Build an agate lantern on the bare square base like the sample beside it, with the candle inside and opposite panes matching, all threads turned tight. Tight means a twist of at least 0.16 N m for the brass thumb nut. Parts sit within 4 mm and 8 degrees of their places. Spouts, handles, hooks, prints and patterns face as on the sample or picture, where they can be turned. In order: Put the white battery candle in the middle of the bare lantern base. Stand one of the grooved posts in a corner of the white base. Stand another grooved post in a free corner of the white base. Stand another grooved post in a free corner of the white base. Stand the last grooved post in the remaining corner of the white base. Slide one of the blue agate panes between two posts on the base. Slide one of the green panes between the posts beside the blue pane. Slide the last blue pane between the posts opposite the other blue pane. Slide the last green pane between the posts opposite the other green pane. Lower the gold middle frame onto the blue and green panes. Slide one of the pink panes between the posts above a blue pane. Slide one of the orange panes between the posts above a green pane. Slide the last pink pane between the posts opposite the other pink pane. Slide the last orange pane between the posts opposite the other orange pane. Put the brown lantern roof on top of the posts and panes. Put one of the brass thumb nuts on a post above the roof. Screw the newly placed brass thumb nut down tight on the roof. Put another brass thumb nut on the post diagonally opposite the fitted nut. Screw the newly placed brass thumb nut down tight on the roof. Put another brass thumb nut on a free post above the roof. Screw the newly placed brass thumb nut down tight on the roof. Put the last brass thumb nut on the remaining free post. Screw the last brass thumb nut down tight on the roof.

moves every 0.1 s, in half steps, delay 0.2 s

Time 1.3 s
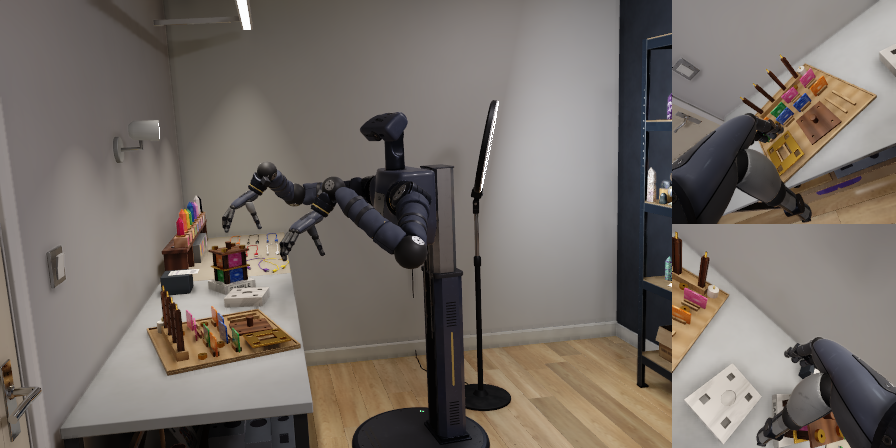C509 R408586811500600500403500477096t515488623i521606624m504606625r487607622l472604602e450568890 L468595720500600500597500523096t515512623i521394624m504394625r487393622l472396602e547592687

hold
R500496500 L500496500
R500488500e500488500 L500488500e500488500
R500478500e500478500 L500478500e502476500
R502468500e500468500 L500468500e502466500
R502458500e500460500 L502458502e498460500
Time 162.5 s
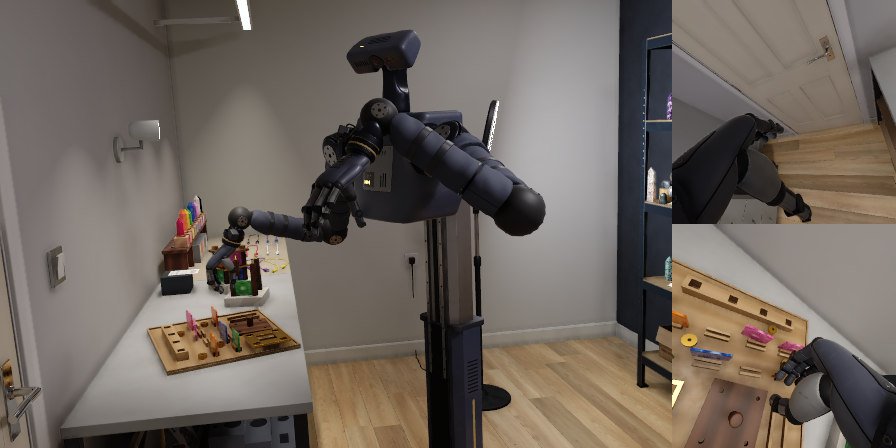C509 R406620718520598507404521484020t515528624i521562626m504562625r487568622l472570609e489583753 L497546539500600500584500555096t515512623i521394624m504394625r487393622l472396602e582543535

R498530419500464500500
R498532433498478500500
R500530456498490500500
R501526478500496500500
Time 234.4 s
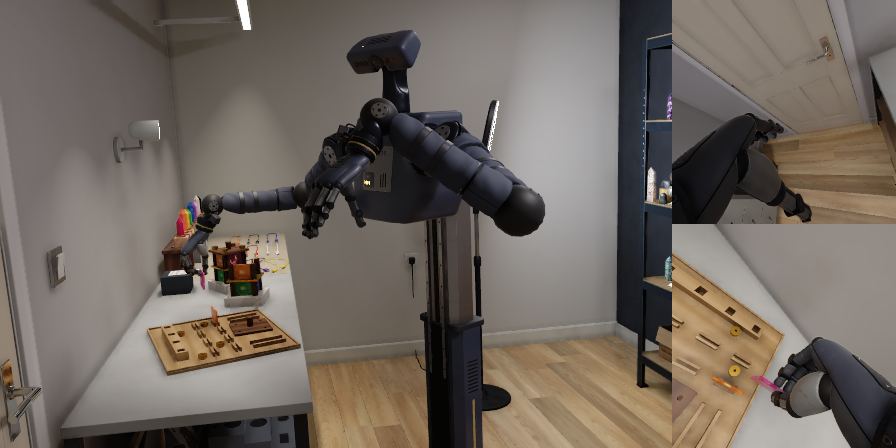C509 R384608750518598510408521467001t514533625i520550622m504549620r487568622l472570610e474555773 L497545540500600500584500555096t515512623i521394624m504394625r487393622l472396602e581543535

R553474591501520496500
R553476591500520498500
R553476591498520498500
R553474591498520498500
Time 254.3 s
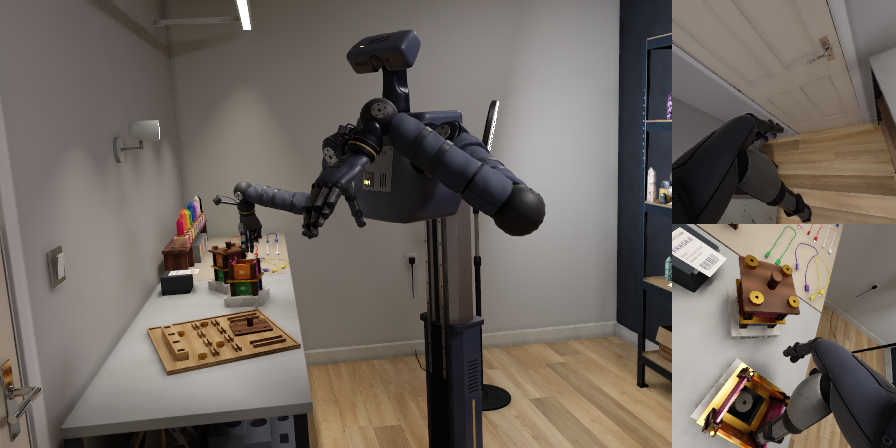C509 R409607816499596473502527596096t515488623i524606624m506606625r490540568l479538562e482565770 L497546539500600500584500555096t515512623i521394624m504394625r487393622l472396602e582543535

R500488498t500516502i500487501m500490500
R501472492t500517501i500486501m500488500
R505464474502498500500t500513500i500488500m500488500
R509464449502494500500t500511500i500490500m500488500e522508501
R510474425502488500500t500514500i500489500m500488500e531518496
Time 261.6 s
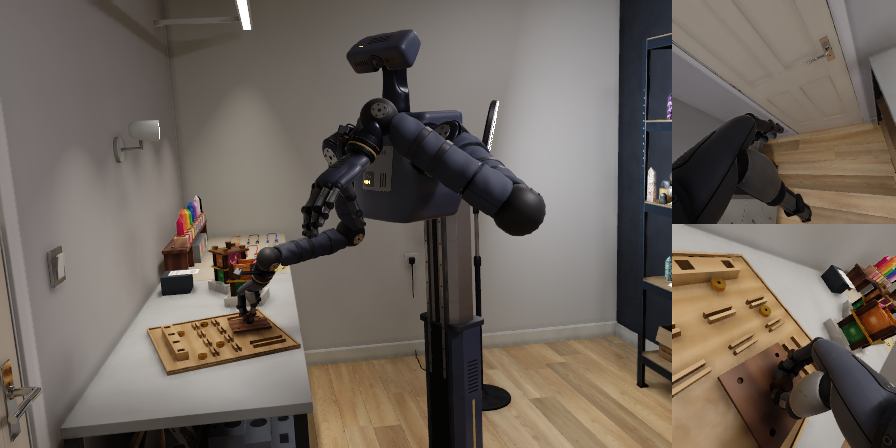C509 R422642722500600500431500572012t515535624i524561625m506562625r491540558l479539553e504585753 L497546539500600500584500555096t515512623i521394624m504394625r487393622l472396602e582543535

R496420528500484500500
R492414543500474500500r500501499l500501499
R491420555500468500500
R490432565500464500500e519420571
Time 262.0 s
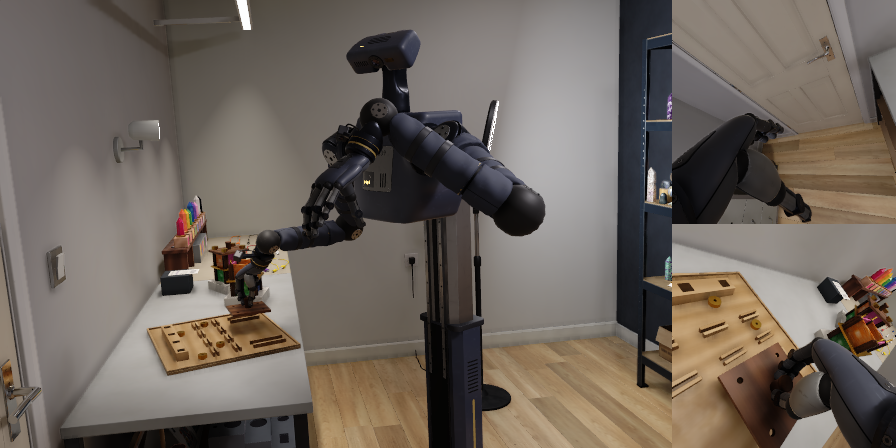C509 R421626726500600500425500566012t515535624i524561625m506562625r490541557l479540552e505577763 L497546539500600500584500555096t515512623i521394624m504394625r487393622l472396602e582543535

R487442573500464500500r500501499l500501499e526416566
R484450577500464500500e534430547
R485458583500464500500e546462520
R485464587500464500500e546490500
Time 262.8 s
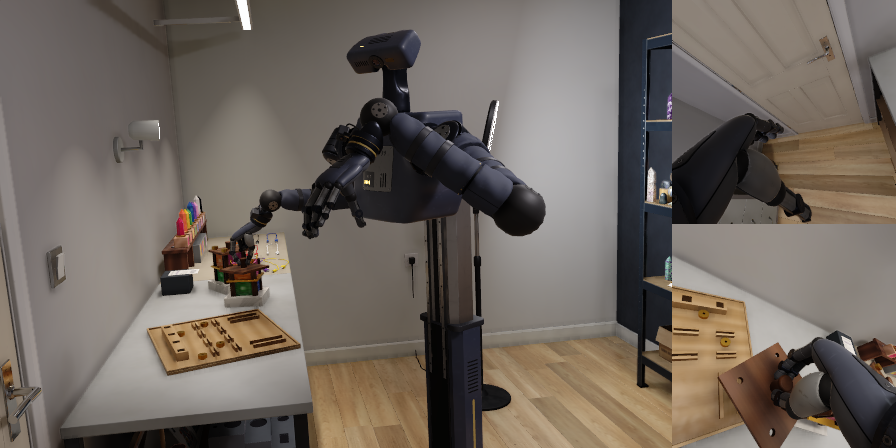C509 R415604760500600499401500516012t515535624i524561625m506562625r490542556l478542550e518560776 L497546539500600500584500555096t515512623i521394624m504394625r487393622l472396602e581543535

R485474589500462500500e475492509
R485474587502462502500e462492511
R484476591502464500500e450492510
R484480595500466500500
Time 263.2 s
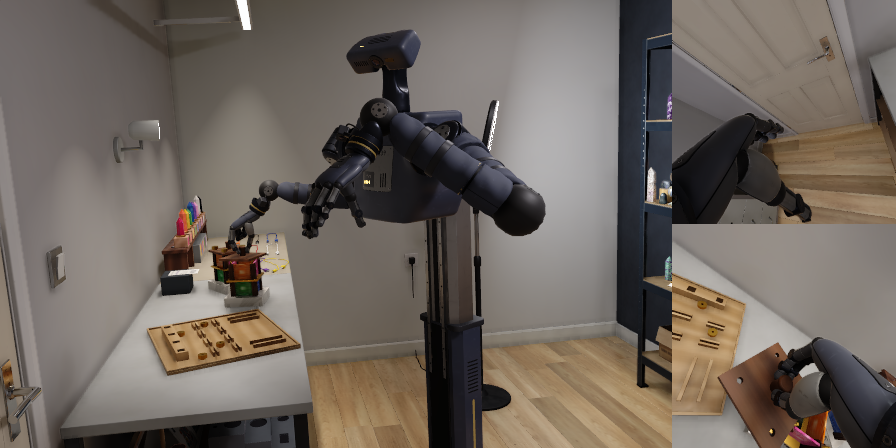C509 R412598780500600499401500488012t515535624i524561625m506562625r490542556l478542550e512560776 L497546539500600500584500555096t515512623i521394624m504394625r487393622l472396602e582543535

R483494587500474500500
R486512575502484500500
R491524551502490500500
R499528524
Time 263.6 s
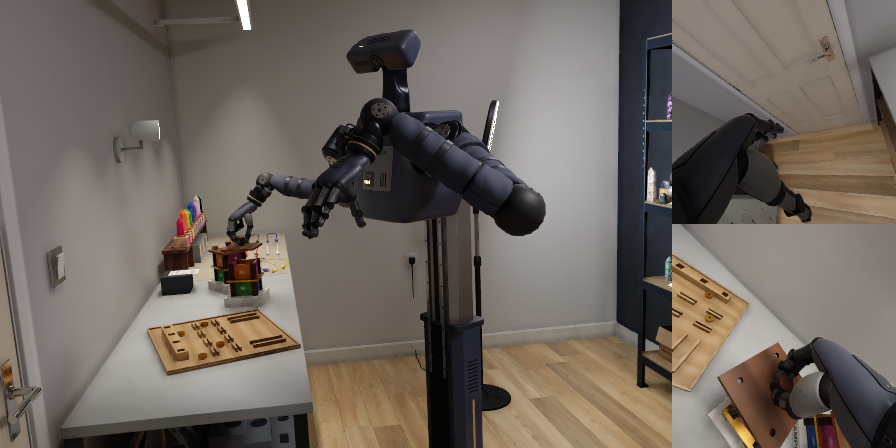C509 R408596799500600499406500467012t515535624i524561625m506562625r490542556l478542550e500556779 L497545540500600500584500555096t515512623i521394624m504394625r487393622l472396602e582543535

R501520506
R502508500
Rm500493497
hold
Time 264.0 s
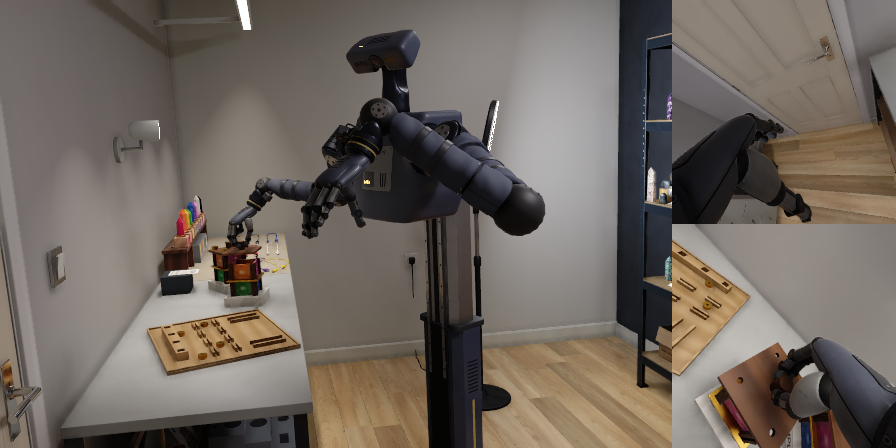C509 R407601804500600499407500464012t515535624i524561625m506562625r490542556l478542550e497556779 L497545540500600500584500555096t515512623i521394624m504394625r487393622l472396602e582543535

hold
R502506502502498500500
R504516502504496502500
R504518502
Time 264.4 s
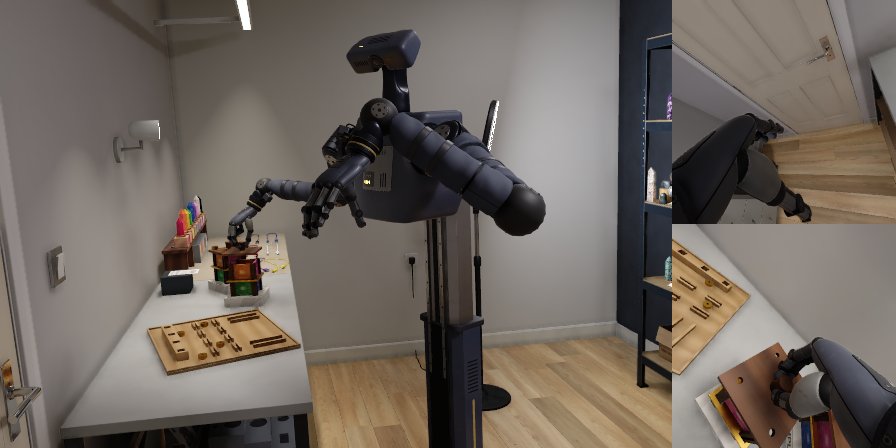C509 R407601804500600500407500464012t516535624i524561625m507562625r490542556l478542550e498556779 L497546540500600500584500555096t515512623i521394624m504394625r487393622l472396602e582543535

R502516500
R502514500
R502512500
R500510500
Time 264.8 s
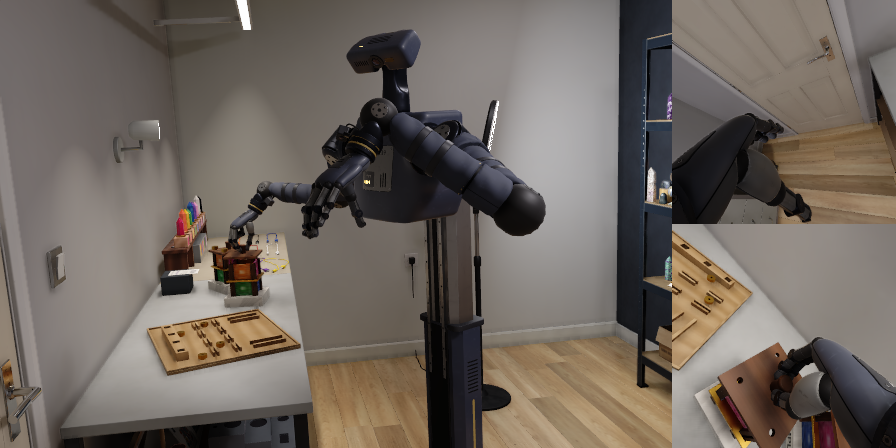C509 R408605805499600501407499462012t516535624i524561625m507562625r490542556l478542550e498558778 L497546539500600500584500555096t515512623i521394624m504394625r487393622l472396602e582543535

R500510500
R502510500
R502510502
R502510502
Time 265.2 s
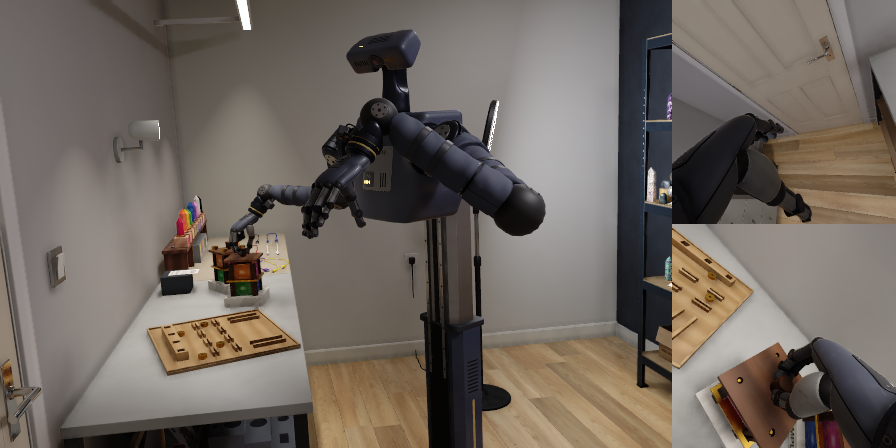C509 R408607805499600501407500463012t516535624i524561625m507562625r490542556l478542550e498559777 L497546540500600500584500555096t515512623i521394624m504394625r487393622l472396602e582543535

R500508502
R502506500
hold
hold
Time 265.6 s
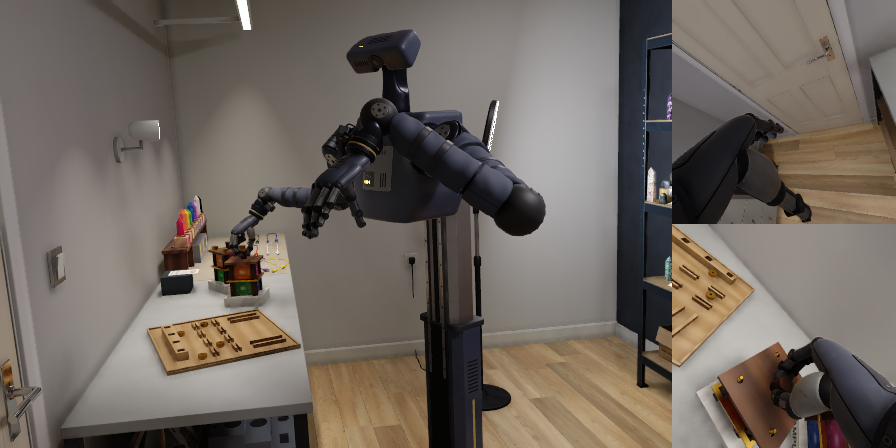C509 R408609805499600501407499463012t516535624i524561625m507562625r490542556l478542550e497559777 L497546539500600500584500555096t515512623i521394624m504394625r487393622l472396602e582543535

Rt500509498i499495499m499494498
R500502502t500504499i500498500m500497499
Rt500499500i500501500m500501500
Rt500498500i500502500m500502500
Rt500497500i500503500m500503500
Rt500496500i500504500m500504500
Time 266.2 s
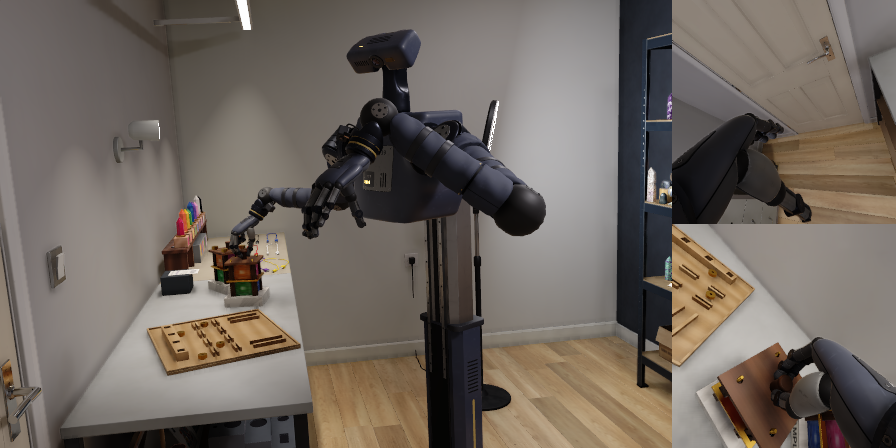C509 R408609805499600501407500463014t516534624i524563625m507563625r490542556l478542550e497559777 L497546539500600500584500555096t515512623i521394624m504394625r487393622l472396602e582543535

Rt500490500i500509500m500509500r500498502l500499501
Rm500506500r500498506l501498505
Rt500493500i500504500r500499505l500498504
Ri500501500r500499504l501499506
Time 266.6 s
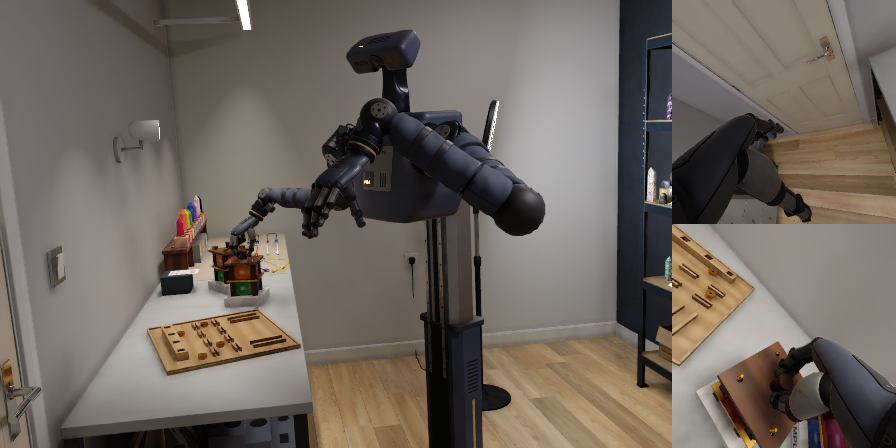C509 R408610806499600501407500463028t516527625i524569625m506570625r490541557l478541551e497559777 L497546540500600500584500555096t515512623i521394624m504394625r487393622l472396602e582543535

Rr500500502
Rr500500502l501500504
Rr500500502l500500502
Rr500500502
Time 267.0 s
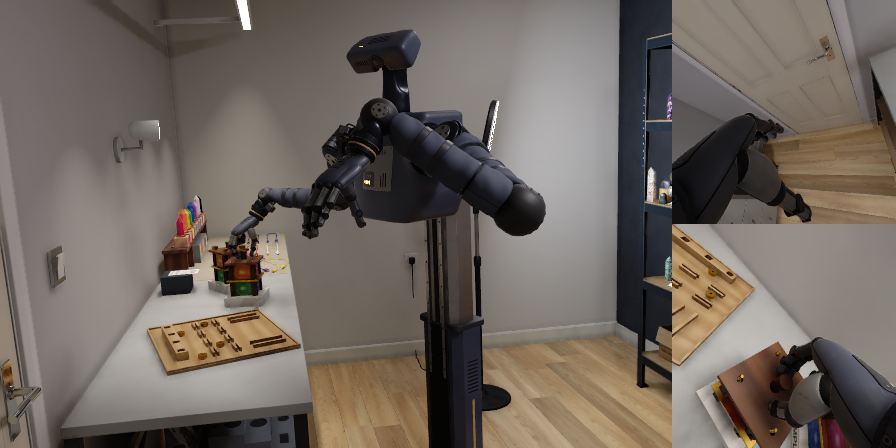C509 R408609805499600501407500463034t515522624i524572625m506572625r490540562l479539557e497559777 L497546539500600500584500555096t515512623i521394624m504394625r487393622l472396602e582543535

Rr500500502l500500501
Rr500500502
R500486500
R500468500
R499450492
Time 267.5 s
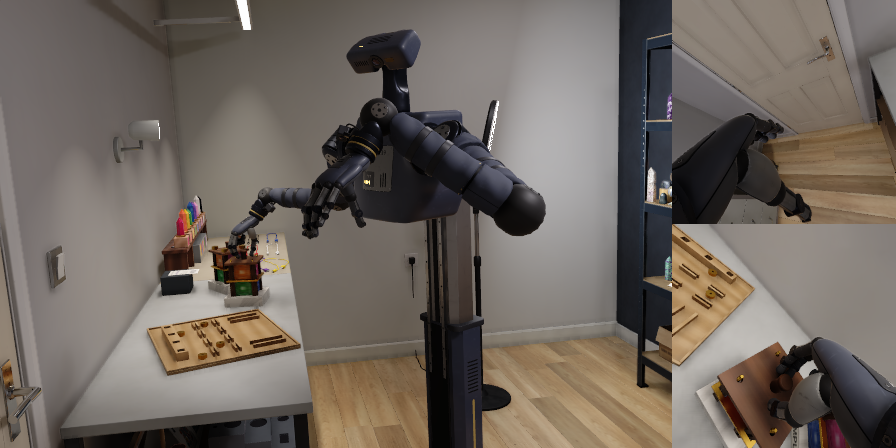C509 R408608805499600501407500462035t515522624i524572625m506572625r490540565l479539559e498559777 L497546539500600500584500555096t515512623i521394624m504394625r487393622l472396602e582543535

R496440481500504500500
R485464456500516500500
R475504424500532500500
R472530416500546500500
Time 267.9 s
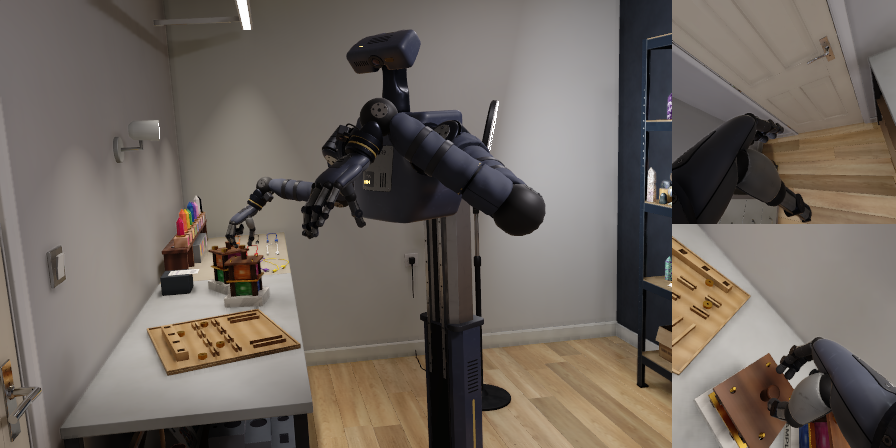C509 R407598801499600501405500468035t515522624i524572625m506572625r490540565l479539559e500557778 L497545540500600500584500555096t515512623i521394624m504394625r487393622l472396602e582543535

R476538422498554500500
R477538429498558502500
R476538432498558502500
R478538435500558500500
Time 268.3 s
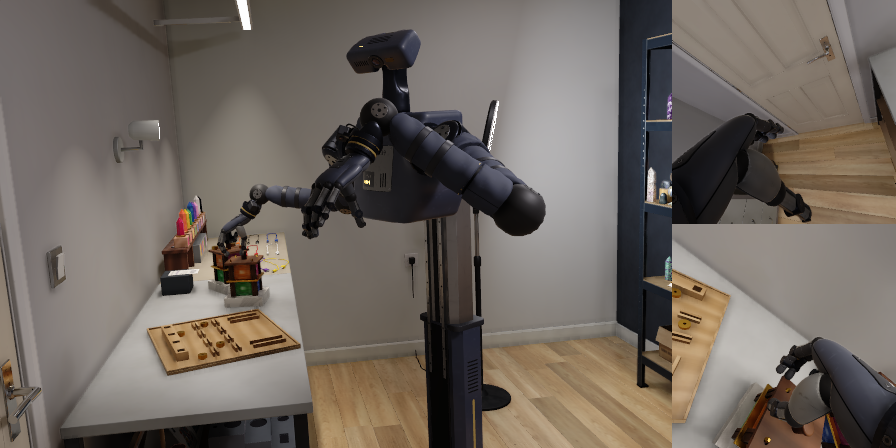C509 R401606783500600501400500505035t515522624i524572625m506572625r490540565l479539559e504565774 L497546539500600500584500555096t515512623i521394624m504394625r487393622l472396602e582543535

R478538433500558500500
R476536432500558502500
R476536434500558502500
R476538434500558500500
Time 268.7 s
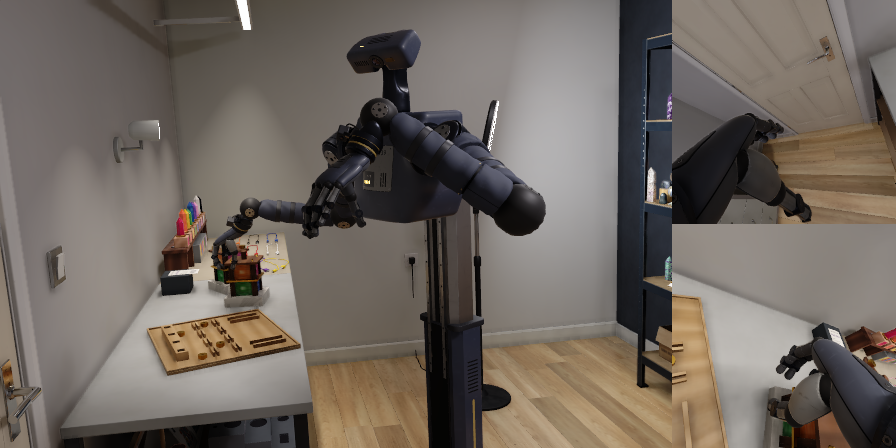C509 R396614768500600501412499547035t515522624i524572625m506572625r490540565l479539559e498577763 L497545540500600500584500555096t515512623i521394624m504394625r487393622l472396602e582543535

R478538435500558500500
R478536435500558500500
R478538435500558500500e436530419
R476540432500556500500
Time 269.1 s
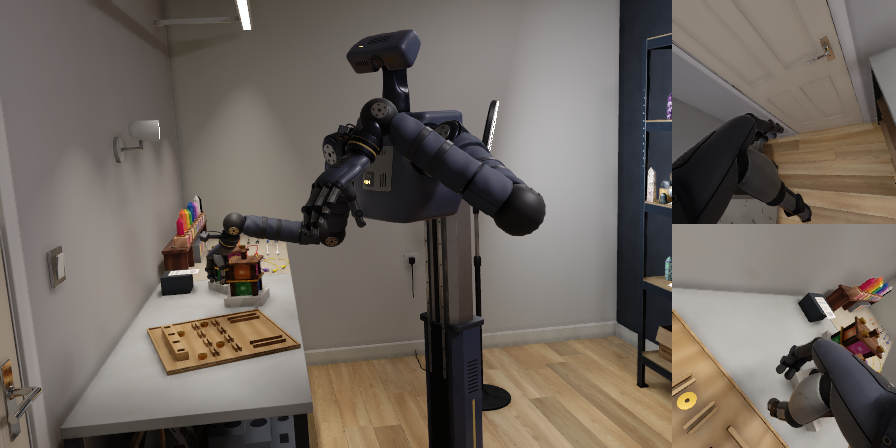C509 R392622754500600501441499580035t515522624i524572625m506572625r490540565l479539559e486587746 L497545540500600500584500555096t515512623i521394624m504394625r487393622l472396602e582543535

R475542430500556500500
R477544431502546500500
R480546437502532500500
R485542456500520500500
